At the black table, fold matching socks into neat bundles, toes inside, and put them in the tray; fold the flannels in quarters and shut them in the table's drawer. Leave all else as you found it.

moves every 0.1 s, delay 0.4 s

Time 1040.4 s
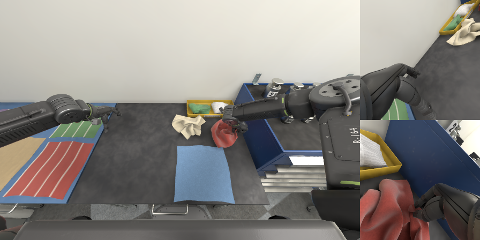C550 R578640349500600500597500526000t511530605i521539605m504541606r491536547l482535543e593545301 L422608337500600500475500403081t513510603i520411604m505411605r492466556l483467550e373550254 E500550

R495481499500497499500
R496484499500497499500
R498489499
hold
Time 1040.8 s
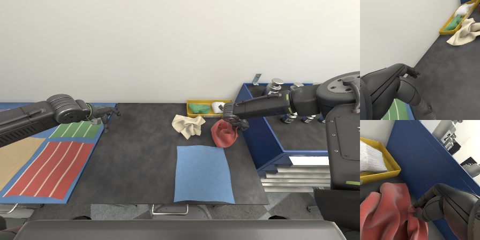C550 R577633349503600501596497529000t511530605i521539605m504541606r491536547l482535543e594542300 L422608337500600500475500403081t513510603i520411604m505411605r492466556l483467550e373550254 E500550

hold
hold
hold
hold
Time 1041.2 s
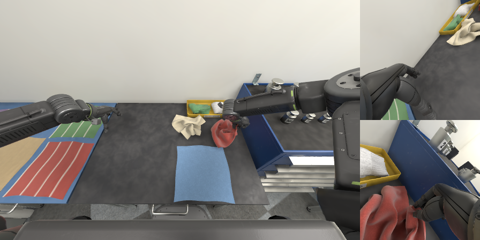C550 R576630349503600501595497531000t511530605i521539605m504541606r491536547l482535543e594539300 L422608337500600500475500403081t513510603i520411604m505411605r492466556l483467550e373550254 E500550

hold
R498492498501496499500e499492499
R495483498502491497500
R492474498502487496500
R489470498503484494500
R487467498503482494500
R486466499504479493500e499476493
